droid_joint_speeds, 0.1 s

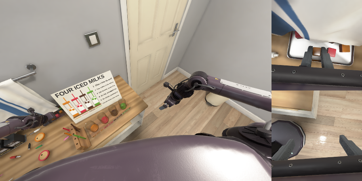R joints 43 79 -62 123 -63 -16 86, 388 -275 166, 20 16 -97, 64 -77 0, 110. L joints 69 70 -122 68 -14 -8 127, 478 607 24, 42 25 -87, 52 -86 0, 19. Torso joints 805. Base. Camera 126 -12 745, 57 -10 -82, -18 -98 0

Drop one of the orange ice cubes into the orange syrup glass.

[-0.01, 0.02, 0.00, 0.01, 0.02, 0.00, 0.00, 0.00, 0.33, 0.40, 0.09, 0.50, -0.30, -0.17, -0.22, 0.85, 0.001, 0.000, 0.000, 0.00]
